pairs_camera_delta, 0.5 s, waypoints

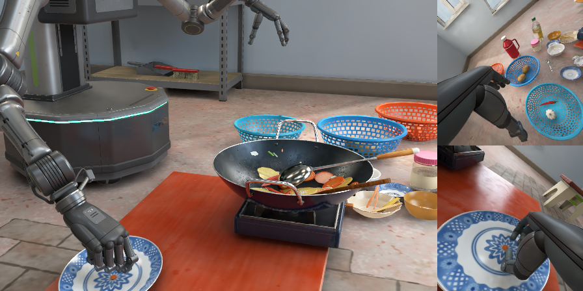R -232 271 1061, 2 94 35, 90 14 -42, 14, tips 21 33 128, 20 79 130, 7 51 89, -12 48 78, -25 47 71. L 196 -419 1984, 0 95 32, -96 -10 28, 114, tips 18 13 147, 25 -124 148, 5 -125 149, -15 -125 145, -33 -123 122. Camera 652, 0 -95 -32

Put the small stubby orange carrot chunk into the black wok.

R: position x=+2 y=+26 z=+10 grip=-1 thumb thumb_x=+0 thumb_y=+0 thumb_z=+0 index index_x=+0 index_y=+0 index_z=+0 middle middle_x=+0 middle_y=+0 middle_z=+0 ring ring_x=+0 ring_y=+0 ring_z=+0 little little_x=+0 little_y=+0 little_z=+0 | L: rotation rx=+0.0 ry=+0.0 rz=+0.0
